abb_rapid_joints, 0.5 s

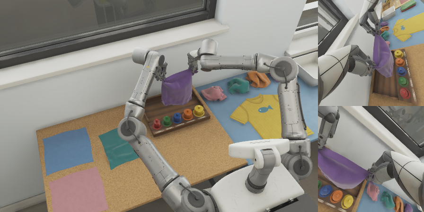R joints 132 44 -121 85 106 -50 61, 764 -102 323, 0 0 -100, 100 1 0, 0, tips 17 44 135, 25 53 136, 8 51 135, -11 51 132. L joints 93 39 -45 66 94 -85 -11, 765 83 322, -1 0 -100, -49 87 1, 0, tips 19 -55 132, 28 -61 138, 5 -42 131, -11 -51 131. Torso joints 563. Base. Camera -301 503 1338, 64 -24 -73, -37 -93 -2
T_ROB_R: MoveAbsJ [132.2,43.8,-120.6,85.2,106.1,-50.3,61.0], vmax, fine, tool0;
T_ROB_R: g_MoveTo 0.0;
T_ROB_R: Set_thumb [17.4,43.9,135.0];
T_ROB_R: Set_index [25.4,53.4,135.5];
T_ROB_R: Set_middle [8.0,51.1,135.2];
T_ROB_R: Set_ring [-11.3,51.4,131.7];
T_ROB_L: MoveAbsJ [93.4,38.6,-45.3,65.9,94.0,-84.8,-11.0], vmax, fine, tool0;
T_ROB_L: g_MoveTo 0.0;
T_ROB_L: Set_thumb [19.4,-55.0,132.0];
T_ROB_L: Set_index [28.3,-60.8,137.5];
T_ROB_L: Set_middle [5.4,-42.2,130.7];
T_ROB_L: Set_ring [-11.3,-51.2,131.2];
Set_torso [562.8];
Set_base [0.0,0.0,0.0];

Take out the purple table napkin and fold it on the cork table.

T_ROB_R: MoveAbsJ [132.2,43.7,-120.6,85.1,106.2,-50.3,61.0], vmax, fine, tool0;
T_ROB_R: Set_thumb [22.4,81.0,116.0];
T_ROB_R: Set_index [19.1,31.7,125.2];
T_ROB_R: Set_middle [5.2,40.7,129.6];
T_ROB_R: Set_ring [-11.3,51.5,131.8];
T_ROB_L: Set_thumb [21.9,-81.3,116.9];
T_ROB_L: Set_index [19.4,-32.3,125.0];
T_ROB_L: Set_middle [5.1,-40.9,129.9];
T_ROB_L: Set_ring [-11.3,-51.3,131.2];
